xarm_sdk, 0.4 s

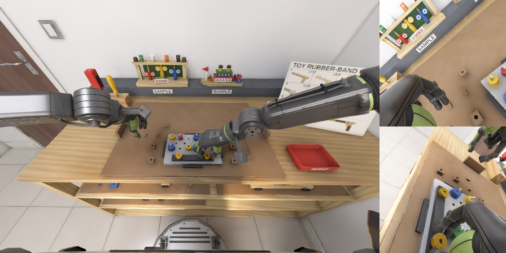R 369 -68 52, 1 -2 -100, 28 96 -2, 21, tips 17 29 124, 24 65 126, 6 64 125, -10 43 56, -22 42 51. L 430 193 127, 0 1 -100, -100 6 0, 34, tips 16 -22 124, 24 -71 125, 6 -71 125, -10 -40 66, -21 -39 59. Base. Head 0 46. Camera 102 1 492, 69 0 -72, 0 -100 0
right.set_servo_cartesian([369.0, -68.1, 52.2, -179.1, 1.0, 164.0])
right.set_gripper_position(182)
right.move_thumb(16.5, 28.9, 124.3)
right.move_index(24.0, 64.8, 125.7)
right.move_middle(6.3, 64.2, 124.8)
right.move_ring(-10.3, 42.8, 56.2)
right.move_little(-22.0, 41.6, 51.1)
left.set_servo_cartesian([430.1, 192.8, 127.0, 179.9, 0.5, -93.2])
left.set_gripper_position(301)
left.move_thumb(15.6, -22.3, 124.2)
left.move_index(23.6, -71.4, 125.0)
left.move_middle(6.2, -71.2, 124.8)
left.move_ring(-9.7, -40.4, 65.7)
left.move_little(-21.0, -39.0, 59.3)
base.move(0.0, 0.0, 0.0)
head.move(0.1, 46.0)

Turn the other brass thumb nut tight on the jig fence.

right.set_servo_cartesian([368.4, -68.2, 52.0, -179.3, 1.4, 143.4])
right.set_gripper_position(50)
right.move_thumb(15.5, 37.5, 122.3)
right.move_index(23.0, 57.8, 123.7)
right.move_middle(6.3, 61.4, 123.8)
right.move_ring(-10.7, 43.2, 56.1)
right.move_little(-21.7, 41.7, 51.1)
left.set_servo_cartesian([430.3, 193.5, 127.0, 179.9, 0.5, -93.2])
left.set_gripper_position(299)
left.move_thumb(15.4, -22.5, 124.2)
left.move_index(23.6, -71.7, 125.0)
left.move_middle(6.1, -71.5, 124.9)
left.move_little(-21.6, -39.1, 58.9)
base.move(0.0, 0.1, 0.0)
